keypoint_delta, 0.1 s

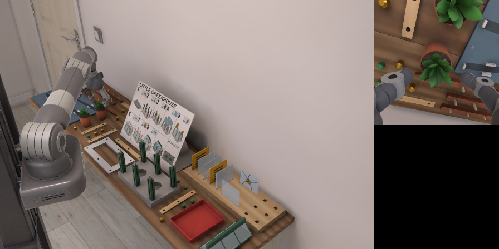R -494 1100 1829, 6 99 11, -82 -2 58, 69, tips 0 -47 176, 30 124 157, 0 45 178, -30 124 157. Camera 2026, -1 57 82, 100 2 0

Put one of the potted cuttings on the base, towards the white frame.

R500526500504501498496500503t500500500i500500500m500500500r500500500
